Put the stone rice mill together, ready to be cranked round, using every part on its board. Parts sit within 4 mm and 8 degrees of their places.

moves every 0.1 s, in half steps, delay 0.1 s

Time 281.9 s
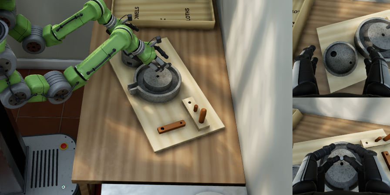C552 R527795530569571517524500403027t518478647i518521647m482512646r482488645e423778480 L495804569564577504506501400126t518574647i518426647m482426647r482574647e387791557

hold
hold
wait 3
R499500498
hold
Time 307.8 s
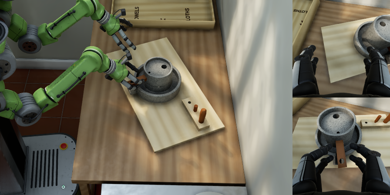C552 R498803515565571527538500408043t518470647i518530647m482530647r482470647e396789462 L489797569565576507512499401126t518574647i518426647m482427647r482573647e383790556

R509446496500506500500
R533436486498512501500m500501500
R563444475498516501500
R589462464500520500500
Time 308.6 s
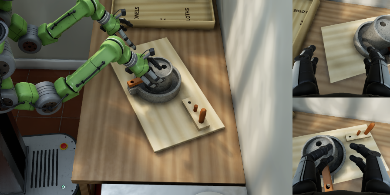C552 R523790506568572513519500402043t518470647i518530647m482531647r482470646e418781470 L489797569565576507512499401126t518574647i518426647m482427647r482573647e383790556

R607500456499524498500
R598506460501522497500
R589514464500520496500
R575520471500516496500
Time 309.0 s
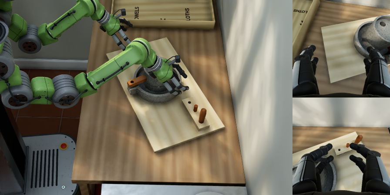C552 R546790496569572502502500400043t518470647i518530647m482531647r482470646e434774473 L489797569565576507512499401126t518574647i518426647m482427647r482573647e383790556

R561524475500514496500
R546526480499512498500
R533524486499508498500
R517514494501504497500
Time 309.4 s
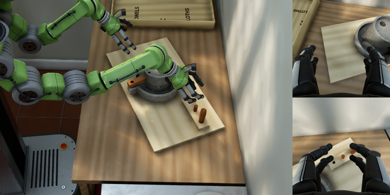C552 R560795491570571494491500400043t518470647i518530647m482531647r482470646e444769473 L489797569565576507512499401126t518574647i518426647m482427647r482573647e383790556

hold
R497500499
R497498499
Rt500505500i500492500m500494500r500505501
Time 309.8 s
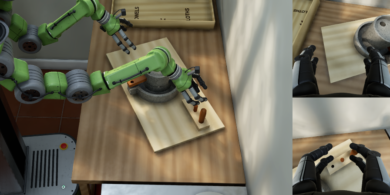C552 R562797490570571493489500401043t518470647i518530647m482531647r482470646e445769473 L489797569565576507512499401126t518574647i518426647m482427647r482573647e383790556

Ri500486498r500505500
Ri500483495
Ri500483495
Ri500485495r500501500
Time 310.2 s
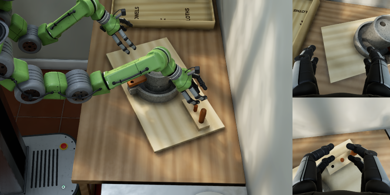C552 R562797490570571493489500401027t518475647i518518645m482525647r482474647e445769473 L489797569565576507512499401126t518574647i518426647m482427647r482573647e383790556

Ri500487496
Ri500487495
hold
hold
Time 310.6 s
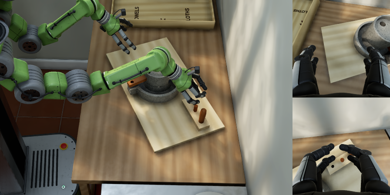C552 R562797490570571493489500401010t518475647i518501640m482525647r482475647e445769473 L489797569565576507512499401126t518574647i518426647m482427647r482573647e383790556

hold
R498524496
R498550496
R498560496
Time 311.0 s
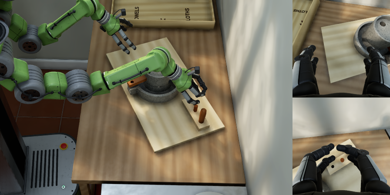C552 R562798490570571493490500401005t518475647i518496637m482525647r482475647e445769473 L489797569565576507512499401126t518574647i518426647m482427647r482573647e383790556

R499552498
R497542499
R497532499
R497516499
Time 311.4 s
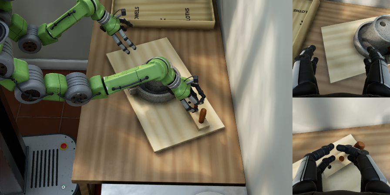C552 R563810489570571493489500401005t518475647i518496637m482525647r482475647e444772473 L489797569565576507512499401126t518574647i518426647m482427647r482573647e383790556

hold
hold
Rm500491500r500509500
Rm500492502r500508502
Rm500491501r500508501
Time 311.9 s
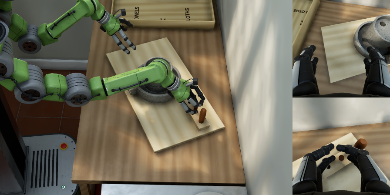C552 R563812489570571493489500401005t518475647i518496637m482523647r482476647e444773473 L489797569565576507512499401126t518574647i518426647m482427647r482573647e383790556

Rm500490500r500510500
Rm500490499r500510499
Rm500492499r500508499
Rm500488497r500513497
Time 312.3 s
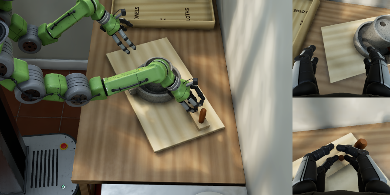C552 R563812489570571493490500401005t518475647i518496637m482514648r482486648e444773473 L489797569565576507512499401126t518574647i518426647m482427647r482573647e383790556

Rm500488496r500514496
hold
hold
R497480499
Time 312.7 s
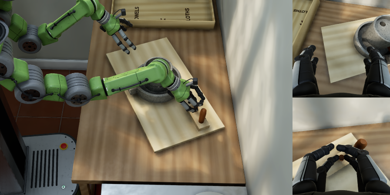C552 R563812489570571493490500401005t518475647i518496637m482514649r482487649e444773473 L489797569565576507512499401126t518574647i518426647m482427647r482573647e383790556

R497458499
R499434498
R495422503500498500500
R480408514500490500500
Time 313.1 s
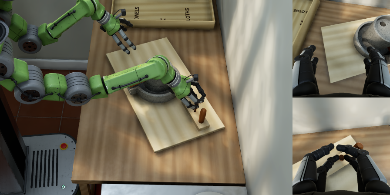C552 R562807489571571493490500401005t518475647i518496637m482514649r482487649e444771473 L489797569565576507512499401126t518574647i518426647m482427647r482573647e383790556

R462404527500480500500
R447406538500476500500
R435414549498474501500
R424432558498474501500
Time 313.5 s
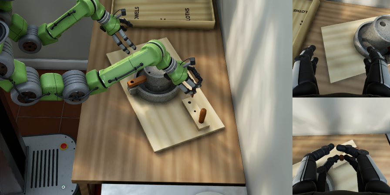C552 R556786494571570501501500400005t518475647i518496637m482514649r482487649e442769473 L489797569565576507512499401126t518574647i518426647m482427647r482573647e383790556

R415452564500474500500
R413478568501474502500
R411496569501476502500
R417510563501478502500
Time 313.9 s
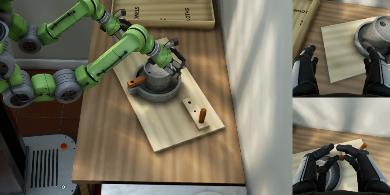C552 R539775508570570514520500402005t518475647i518496637m482514649r482487649e433771475 L489797569565576507512499401126t518574647i518426647m482427647r482573647e383790556

R425516557500480500500
R438518547500482500500
R448518540501484502500
R459514530501488502500
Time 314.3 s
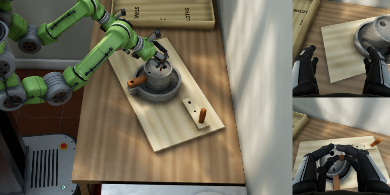C552 R524778520567570524534500406005t518475647i518496637m482514649r482487649e424775475 L489797569565576507512499401126t518574647i518426647m482427647r482573647e383790556

R469512523500490500500
R481506511
hold
R497500499
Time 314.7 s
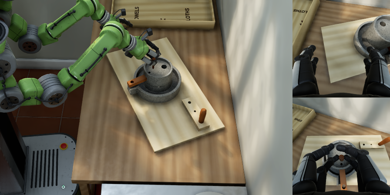C552 R517780526565570528540500408005t518475647i518496637m482514649r482487649e420778475 L489797569565576507512499401126t518574647i518426647m482427647r482573647e383790556

hold
hold
hold
R489504496
R483508492501500502500
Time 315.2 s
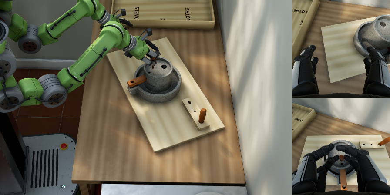C552 R517781526565570529540500408005t518475647i518496637m482514649r482487649e420778475 L489797569565576507512499401126t518574647i518426647m482427647r482573647e383790556

R481514492
R485516492
R489518496
R496512497502500499500
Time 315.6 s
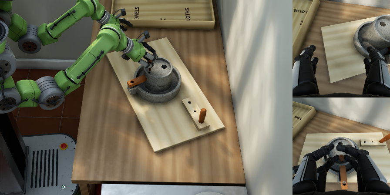C552 R514784524564571529540500408005t518475647i518496637m482514649r482487649e417780473 L489797569565576507512499401126t518574647i518426647m482427647r482573647e383790556

R499510498
R499508498
R497508499
R497508499
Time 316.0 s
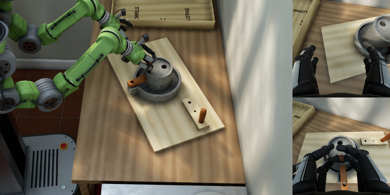C552 R514786524565570529540501408005t518475647i518496637m482514649r482487649e415781473 L489797569565576507512499401126t518574647i518426647m482427647r482573647e383790556

R497506499
hold
hold
hold
